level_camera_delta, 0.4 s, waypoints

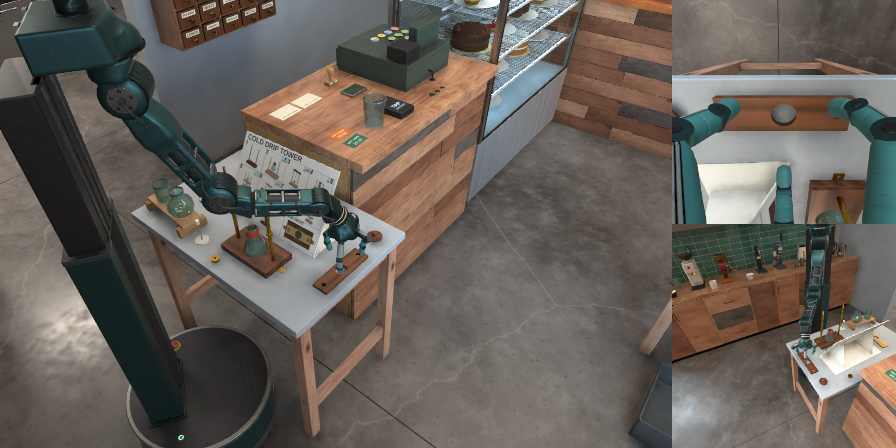R -6 1097 1097, 0 100 0, -94 0 -33, 99, tips 0 -58 153, 50 29 153, -50 29 153. Base. Camera 1181, -2 66 75, 100 3 0

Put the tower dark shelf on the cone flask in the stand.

R501552500500500500501t500500500i500500500m500500500 B500500500
